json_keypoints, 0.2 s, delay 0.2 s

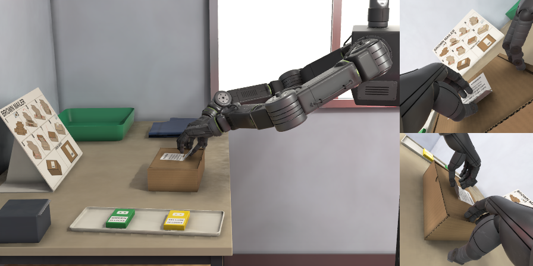R 637 63 874, 15 30 -94, 41 85 34, 63, tips 12 2 105, 18 77 105, 3 78 105, -11 78 102, -23 77 91. L 635 192 895, 41 7 -91, -90 -15 -41, 17, tips 12 -24 104, 17 -54 105, 3 -54 105, -10 -52 101, -23 -54 92. Base. Camera 103 1936 1425, 26 -93 -25, -96 -26 -2
{"right": {"points": [619.0, 27.2, 987.0, 620.3, 27.8, 860.0, 654.5, 98.5, 888.0], "thumb": [12.4, 1.6, 104.5], "index": [17.6, 76.8, 105.0], "middle": [3.3, 78.1, 105.5], "ring": [-10.9, 77.5, 102.0], "little": [-22.9, 77.0, 91.0]}, "left": {"points": [586.3, 184.0, 1004.5, 618.2, 189.1, 887.5, 651.9, 194.7, 902.9], "thumb": [12.3, -23.9, 104.0], "index": [17.4, -53.6, 105.2], "middle": [3.2, -54.3, 104.5], "ring": [-10.3, -52.3, 101.5], "little": [-23.2, -54.3, 91.9]}, "base": [0.0, 0.0, 0.000]}

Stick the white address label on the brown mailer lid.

{"right": {"points": [621.8, 28.9, 978.7, 621.1, 28.4, 852.3, 654.2, 96.1, 876.8], "thumb": [12.0, 1.9, 104.5], "index": [17.6, 76.7, 105.0], "middle": [2.4, 70.1, 106.5], "ring": [-10.9, 77.4, 102.0], "little": [-23.1, 78.1, 90.3]}, "left": {"points": [628.8, 190.7, 1008.0, 613.7, 188.6, 885.4, 671.5, 197.9, 892.3], "thumb": [13.3, -9.5, 103.6], "index": [17.4, -63.2, 105.1], "middle": [3.2, -64.7, 104.8], "ring": [-10.3, -63.9, 102.2], "little": [-23.3, -65.4, 92.0]}}
